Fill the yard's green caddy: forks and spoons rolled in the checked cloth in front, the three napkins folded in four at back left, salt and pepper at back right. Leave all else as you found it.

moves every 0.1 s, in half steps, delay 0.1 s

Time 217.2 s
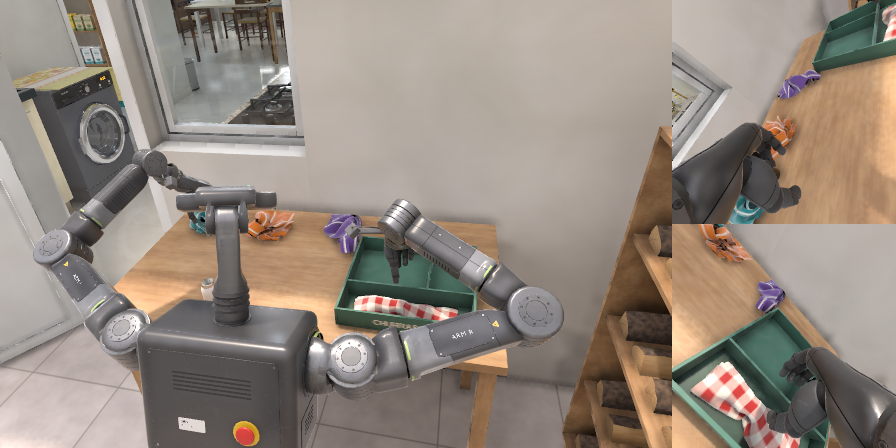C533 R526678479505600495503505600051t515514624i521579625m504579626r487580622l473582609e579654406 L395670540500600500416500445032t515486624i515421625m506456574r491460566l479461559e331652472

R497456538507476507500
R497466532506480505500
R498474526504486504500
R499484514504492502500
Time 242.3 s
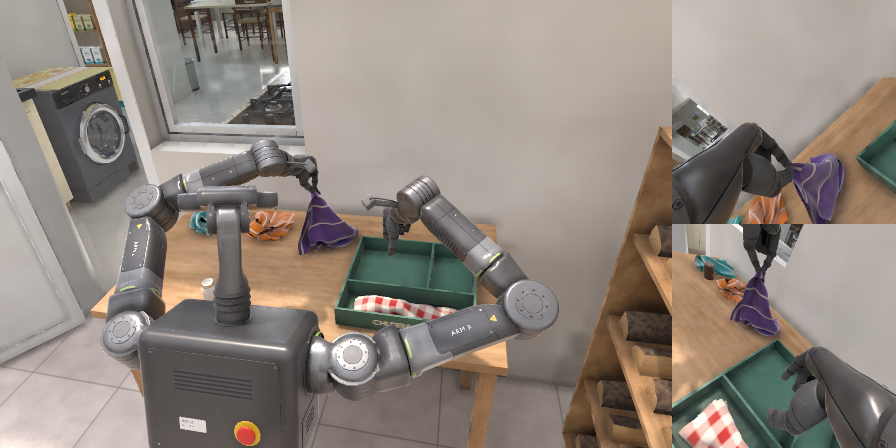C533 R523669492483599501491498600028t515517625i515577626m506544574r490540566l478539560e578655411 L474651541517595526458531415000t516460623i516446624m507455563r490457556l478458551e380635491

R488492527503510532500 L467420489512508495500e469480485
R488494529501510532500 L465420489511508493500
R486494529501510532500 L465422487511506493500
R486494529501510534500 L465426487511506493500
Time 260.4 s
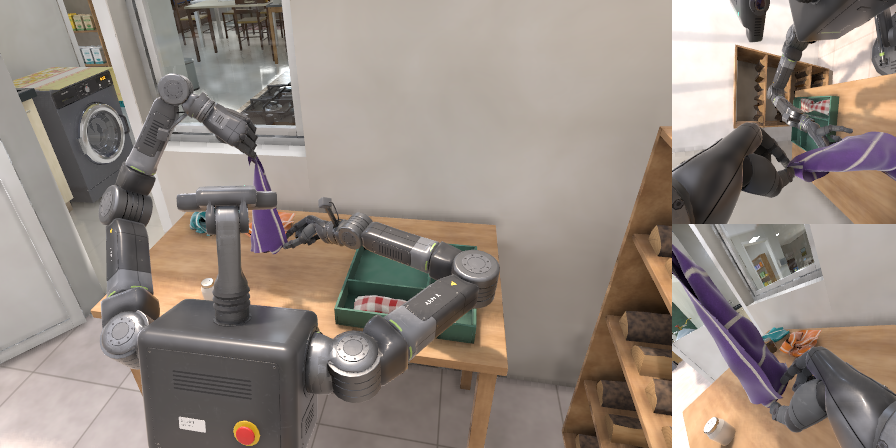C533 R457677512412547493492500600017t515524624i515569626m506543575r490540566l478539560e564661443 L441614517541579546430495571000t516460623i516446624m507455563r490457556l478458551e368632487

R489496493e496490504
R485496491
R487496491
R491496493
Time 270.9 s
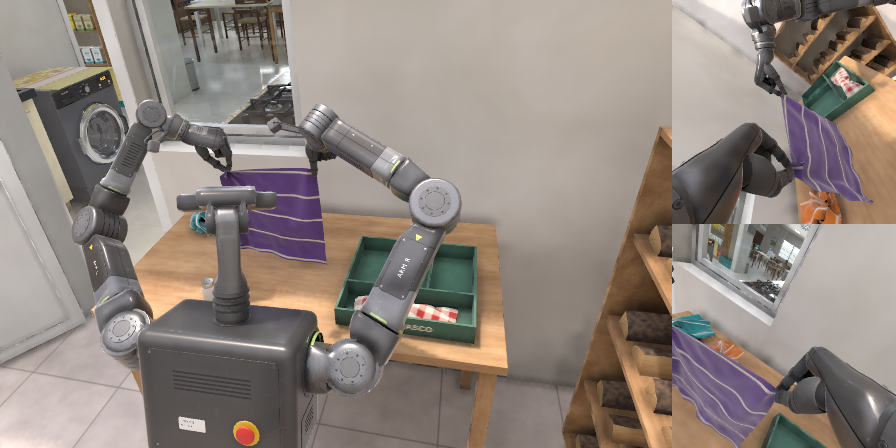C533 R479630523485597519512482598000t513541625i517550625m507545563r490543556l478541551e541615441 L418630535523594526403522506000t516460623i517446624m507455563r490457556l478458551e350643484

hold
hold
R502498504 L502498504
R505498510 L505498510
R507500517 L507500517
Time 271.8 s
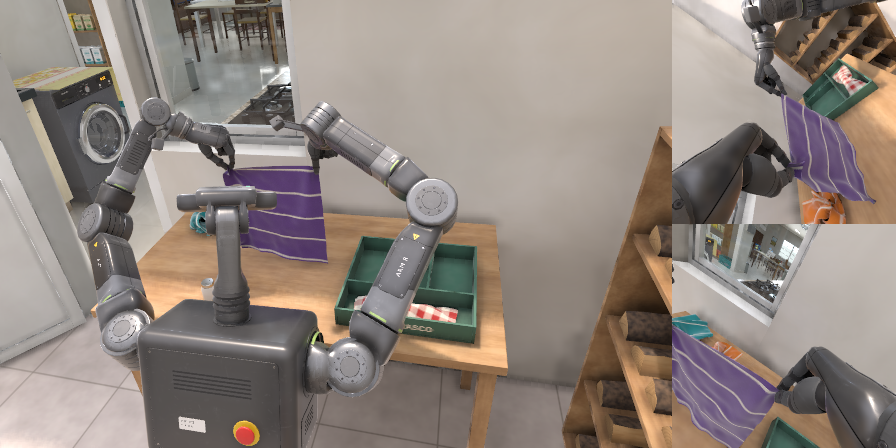C533 R480630528485597519512483598000t513541625i517550625m507545563r490543556l478541551e539617445 L420631540523594526403522506000t516460623i517446624m507455563r490457556l478458551e355642486

R511500533 L511502533
R511502535 L513502533
R511502535e483506517 L511502535
R511500535e483504515 L511502535
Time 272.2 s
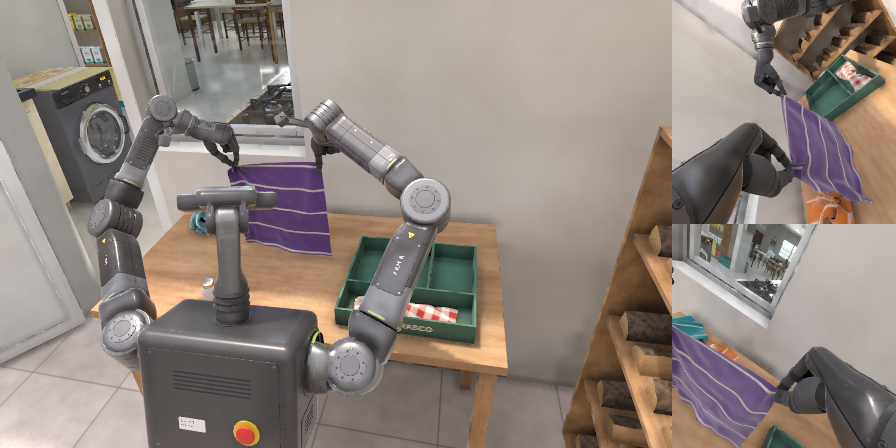C533 R482631535485597519512483598000t513541625i517550625m507545563r490543556l478541551e536618448 L422632547523594525403522506000t516460623i517446624m507455563r490457556l478458551e361640488

R511500533 L511502533
R511500531 L511500531
R511500531 L511502531
R509500529 L510502529
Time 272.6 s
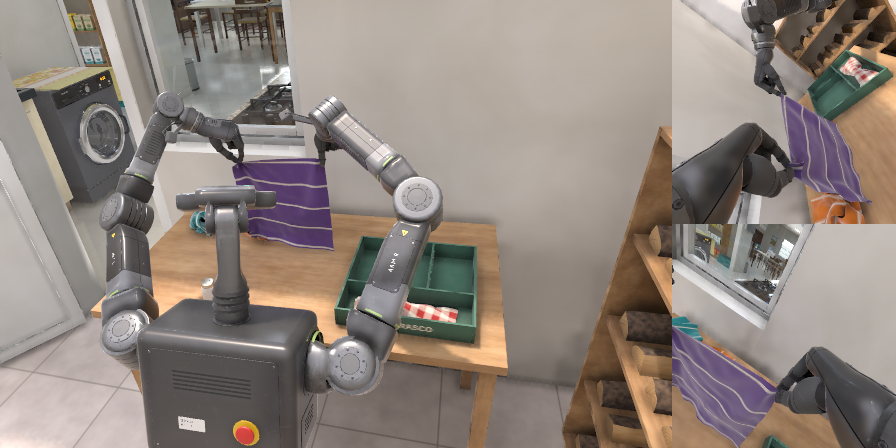C533 R484632542485597519512483598000t513541625i517550625m507545563r490543556l478541551e533619451 L423632554523594525403523506000t516460623i517446624m507455563r490457556l478458551e369637490

R508500523 L508502523
R508498519 L506498520
R505498514 L505498514
R502502502 L502502502500498502500
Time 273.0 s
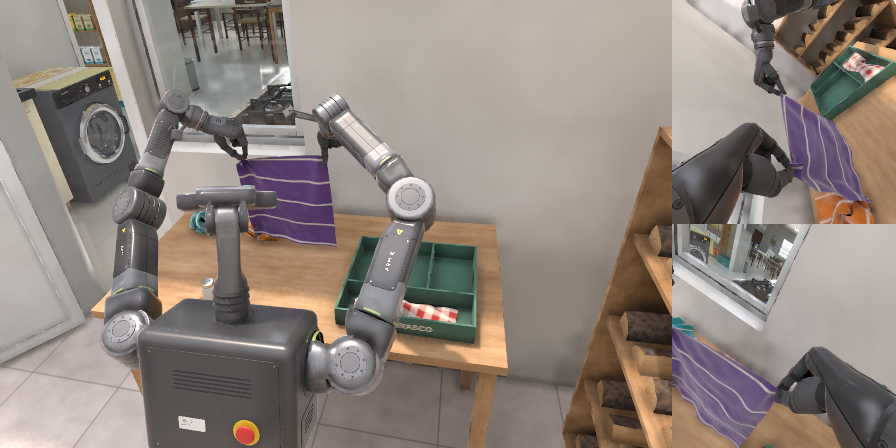C533 R485632547485597519512483598000t513541625i517550625m507545563r490543556l478541551e531621453 L424633559523594525403523506000t516460623i517446624m507455563r490457556l478458551e375635490

R501508490 L499508490
R498512482 L496512482498500502500
R496514480498500500500 L496514478498502502500
R496516478 L498516476496502502500
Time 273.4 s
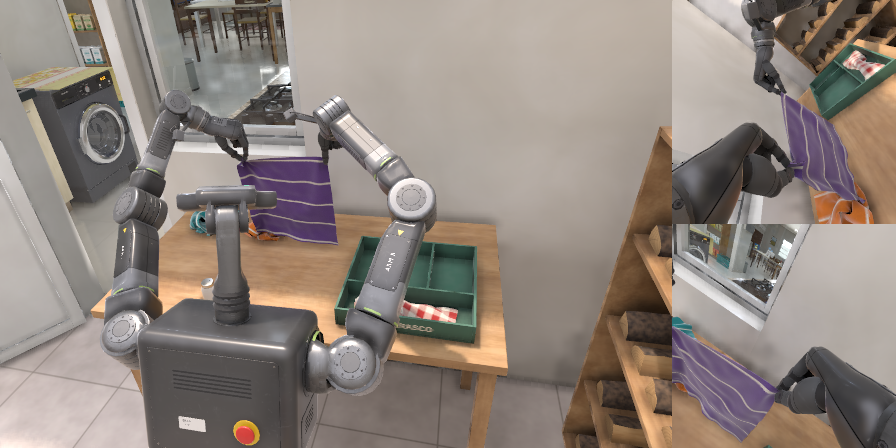C533 R485634546485597519512482598000t513541625i517550625m507545563r490543556l478541551e533621452 L424635558522594525402521506000t516460623i517446624m507455563r490457556l478458551e372637490

R498518476496500498500 L498518474
R496520472 L496522472496500504500
R493522470496500498500 L495522468496502504500e466520497
R493522468e515500489 L495524468494502504500
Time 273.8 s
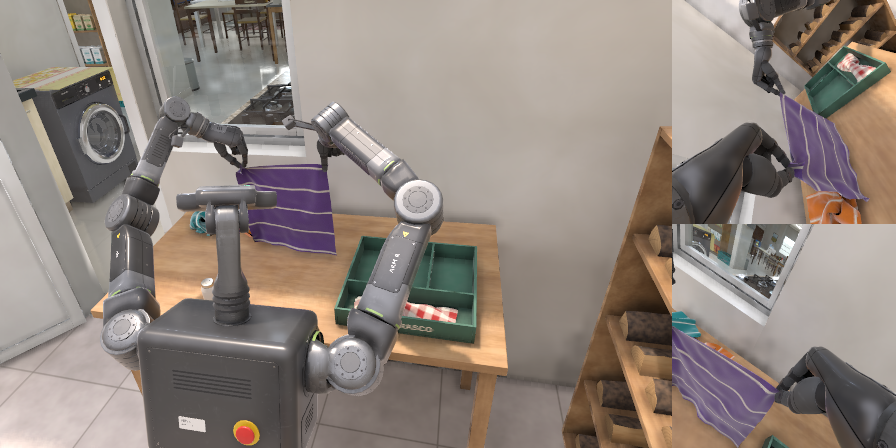C533 R484637542486597517512484598000t513541625i517550625m507545563r490543556l478541551e535622451 L424638555521595523402520506000t516460623i517446624m507455563r490457556l478458551e367641490

R495524468496500500500 L495524468494502504500
R495526466496500498500 L495528466494502504500
R495528466496500498500 L495526464496502504500
R493530464496500498500 L495528464496502504500
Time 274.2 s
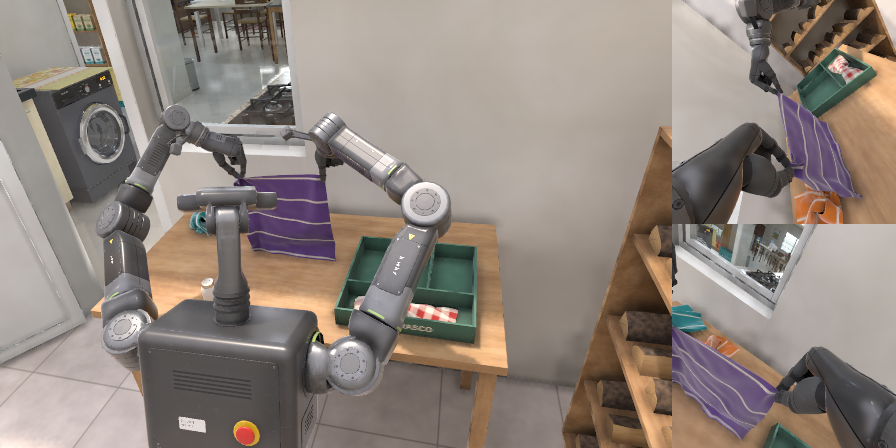C533 R483642537486598515512486598000t513541625i517550625m507545563r490543556l478541551e539622449 L422644549518596520402517506000t516460623i517446624m507455563r490457556l478458551e361645490

R493532462 L493530462494502504500
R493532462496500498500 L495532464492502505500
R495532462496500498500 L495532462494502504500e471518490
R495532462496500498500 L495532462495502506500
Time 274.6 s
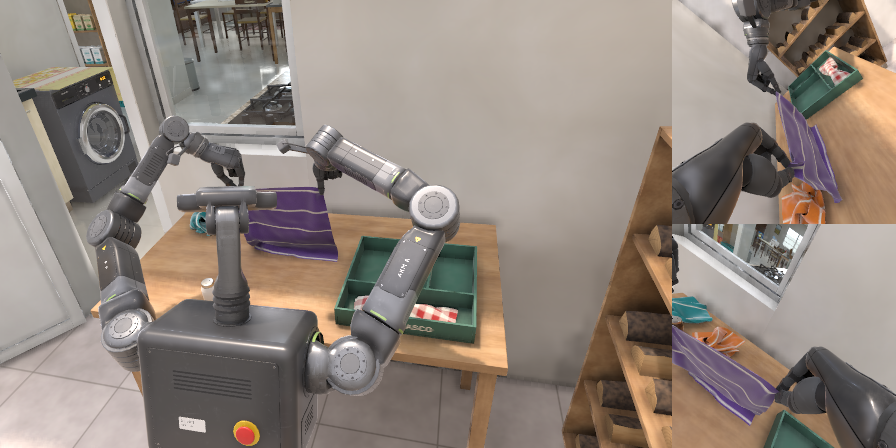C533 R481649530487598513511488599000t513541625i517550625m507545563r490543556l478541551e543623447 L421650542515597516401514507000t516460623i517446624m507455563r490457556l478458551e354650488

R493532460496500498500 L493532460495502506500
R493534460494500499500e511502491 L495534460495502506500
R493534460 L493534462494502504500
R493532462496500498500 L493532462494502504500
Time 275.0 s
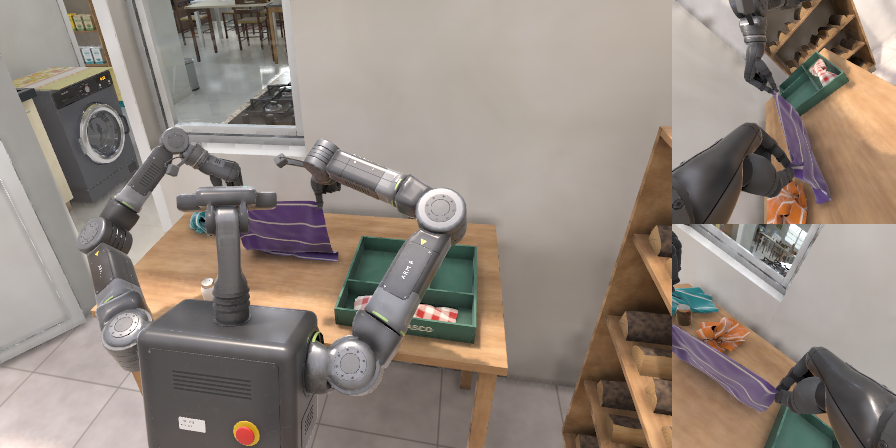C533 R480656522489599510511491599000t513541625i517550625m507545563r490543556l478541551e546623444 L420658534511599513401510508000t516460623i517446624m507455563r490457556l478458551e347655485

R493532462496500498500 L495532462494502504500
R495534462 L495532462494502504500
R495532462496500500500 L495530464494502504500
R495532464494500499500 L495530464495502506500
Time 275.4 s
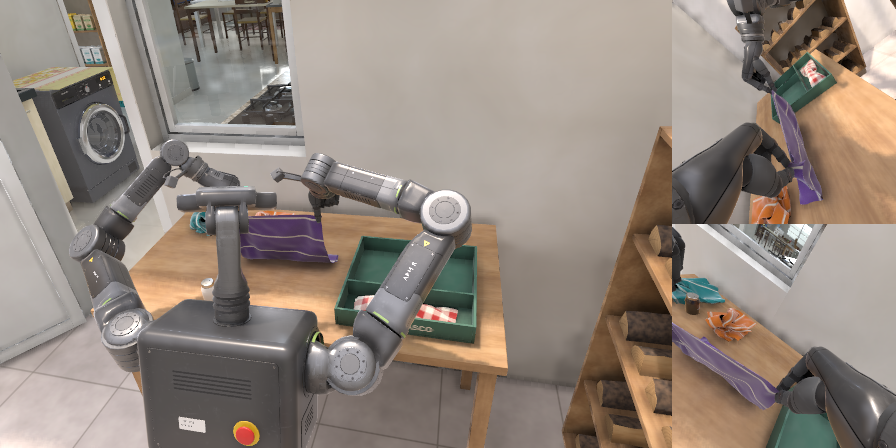C533 R479662516489599508511493599000t513541625i517550625m507545563r490543556l478541551e547624444 L418663528509599510401508509000t516460623i517446624m507455563r490457556l478458551e344657483

R493530466 L495528464495502506500
R493530466496500498500 L495530466494502504500e483508487
R493528468 L495528468494502504500
R495524468496500498500 L495524470494502504500
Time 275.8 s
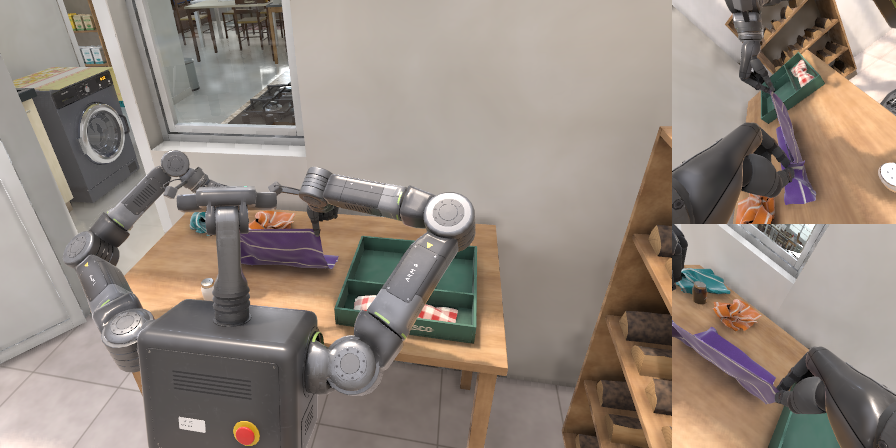C533 R477669509490599505512496599000t513541625i517550625m507545563r490543556l478541551e549625443 L417670522505600506401505510000t516460623i517446624m507455563r490457556l478458551e340660481

R495524470 L495524470
R496522474496500500500 L496524474496500502500
R496522474 L496520476496500504500
R496518476498500500500e500498498 L496518476496502504500
